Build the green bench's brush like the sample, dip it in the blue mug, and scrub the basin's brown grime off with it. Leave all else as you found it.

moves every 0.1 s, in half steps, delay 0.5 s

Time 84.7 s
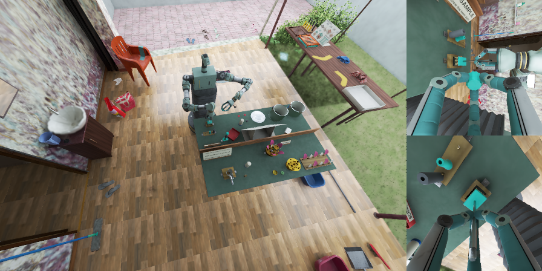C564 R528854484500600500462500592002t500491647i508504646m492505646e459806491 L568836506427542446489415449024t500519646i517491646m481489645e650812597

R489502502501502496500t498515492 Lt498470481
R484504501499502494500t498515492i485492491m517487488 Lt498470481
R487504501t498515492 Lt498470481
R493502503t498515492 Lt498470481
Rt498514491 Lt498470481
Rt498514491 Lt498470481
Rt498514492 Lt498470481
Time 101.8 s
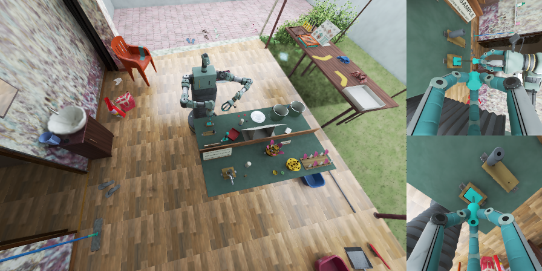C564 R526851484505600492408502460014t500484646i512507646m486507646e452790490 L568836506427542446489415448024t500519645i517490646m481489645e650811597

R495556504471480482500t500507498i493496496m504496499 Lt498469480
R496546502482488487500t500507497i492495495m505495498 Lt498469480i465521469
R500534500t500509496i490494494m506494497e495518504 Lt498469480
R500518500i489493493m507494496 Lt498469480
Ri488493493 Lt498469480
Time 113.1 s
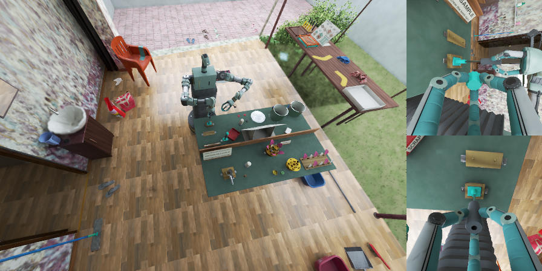C564 R527834484500600500403500525022t500481646i516509647m483510646e457780491 L568836506427542446489415449024t500519645i517490646m481489645e650812597

Lt498469480
Lt498469480
R498500503 Lt498469480
R498520503 Lt498469480
R499544502 Lt498469480
R496570502 Lt498469480
R497576500 Lt498469480
R497574500 Lt498469480
R499566502 Lt498469480
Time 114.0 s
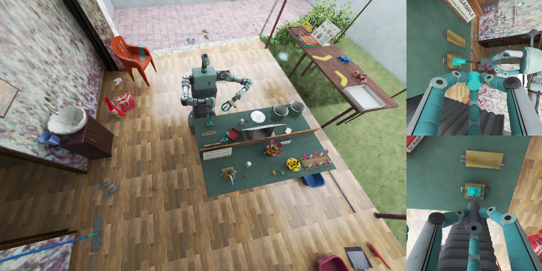C564 R527834484501600499403501525022t500481646i516509646m483510646e457780491 L568836506427542446489415449024t500519645i517490646m481489645e650812597

R498552503 Lt498469480
R498536503 Lt498469480
R496518502 Lt498469480
Lt498469480
Lt498469480
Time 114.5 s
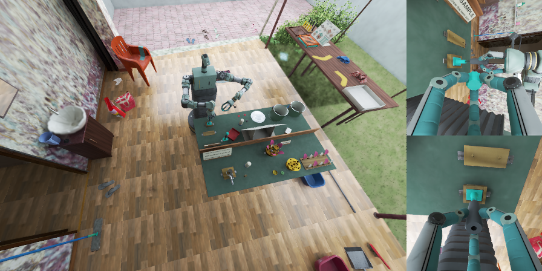C564 R527849484500600500403500525022t500481646i516509646m483510646e457789490 L568836506427542446489415448024t500519645i517490646m481489645e650812597

Lt498469480
Lt498469480
Rt500506498i492494496m509496496 Lt498469480
Rt500502499i497498498m503498498 Lt498469480
R496498502t500499500i500501500m499500500 L496498499502498501500t498469480
Rt500498500i501501500m498501500 L486498492517494510500t498469480
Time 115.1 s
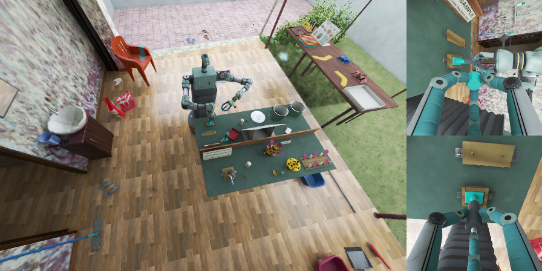C564 R527855484500600500403500525022t500481646i516509646m483510646e456794490 L568836506427542446489415449024t500519645i517490646m481489645e650812597

R496494502t500497500i502502500m497502500 L474498482539488520500t498469480
R496472502t500496500i503502500m497502500 L462498471560484530500t498469480
R496444502498500499500t500490500i510506500m491505500 L454500465570480532500t498469480
R492408501499500494500e484454501 L445502464579476531500t498469480
R482390505499502487500 L439502465585474528500t498469480
R457406506500508473500m498502500 L432502464592470523500t498469480
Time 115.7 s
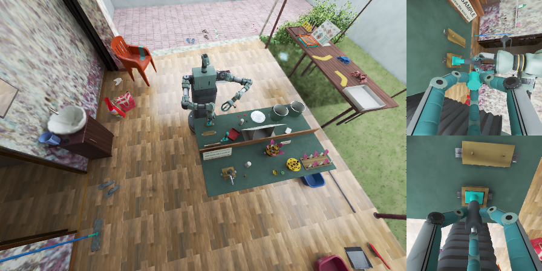C564 R527855484500600500403500525027t500478646i518510646m481510646e456794490 L567836505427543447496420440024t500519645i517490646m481489645e649813594

R433438509497512459500 L427502465595466518500t498469480
R414474511497516449500 L424500466599460509500t498469480
R410492513496516443500 L424500469599456501500t498469480
R412502514496516443500 L429498472596450492500t498469480
R415504513496514443500 L434498476594444485500t498469480m537522471
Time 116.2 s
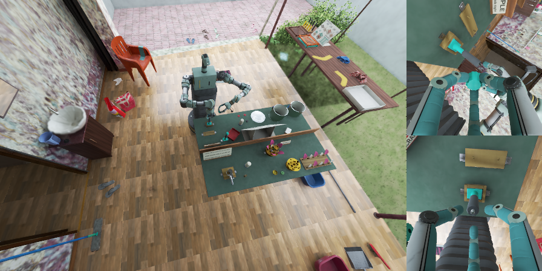C564 R526840484505600499403505526047t500468646i527516646m473515646e454787491 L557837498424552462521463409024t500519645i517490646m481489645e645818578

R415504513498514444500 L439494479588436476500t498469480
R415506513498514444500 L445494481582430467500t498469480m537522470
R415506513498516444500 L451492483572424460500t498469480m538523469
R416506514496516446500 L459490486563418456500t498469480
R422506513496514446500 L468486487549414454500t498469480m537522470
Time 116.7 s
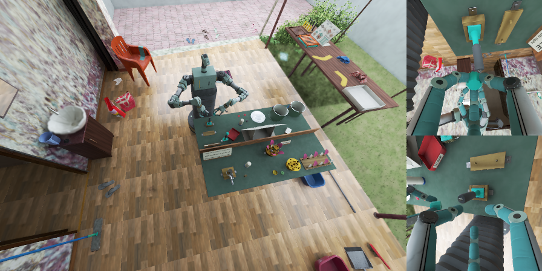C564 R507835486547588492419546536048t500468646i528516646m473516646e413802501 L539839491433572486555537425024t500519645i517490646m481489645e629814546

R428506513495514448500 L475484487541412453500t498469480
R441504510496512458500 L481484489529412452500t498469480
R457502506497510469500 L487484491521414453500t498469480
R478498504498506482500 L490484493510420458500t498469480
R492498501 L495486494504426463500t498469480m538522470
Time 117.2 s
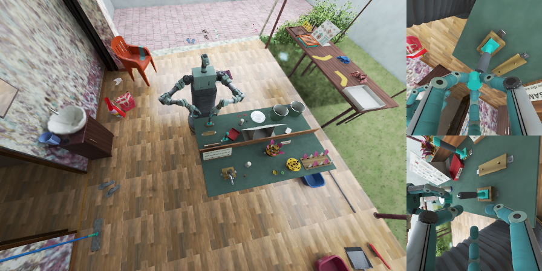C564 R489836489577561483450575542048t500468646i528516646m473516646e382815530 L529838487461592500592539494024t500519645i517490646m481489645e609799526

L497490498500450476500t498469480
L500494500499474487500t498469480
Lt498469480
Lt498469480
Lt498469480
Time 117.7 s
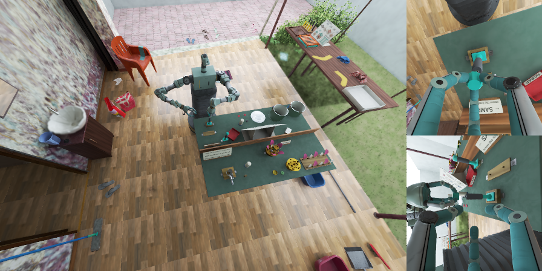C564 R480836490588542476471585543048t500468646i528516646m473516646e372811546 L527835484495600500583504556024t500519645i517490646m481489645e591785517

Lt498469480
Lt498469480
R503498502 L502498504t498469480
R505498503 L507498505t498469480
Lt498469480
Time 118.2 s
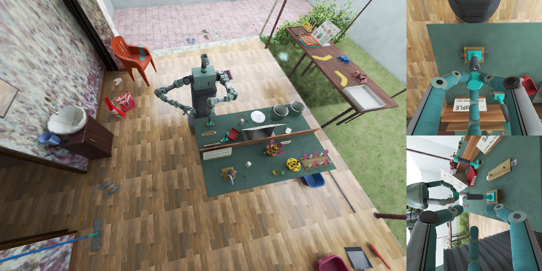C564 R480836490588542476471585543048t500468646i528516646m473516646e372811546 L527835484501600500576500566024t500519645i517490646m481489645e589783517

Lt498469480
Lt498469480
Lt498469480
Lt498469480
L500504503t498469480
L498518506t498469480
L500530507t498469480
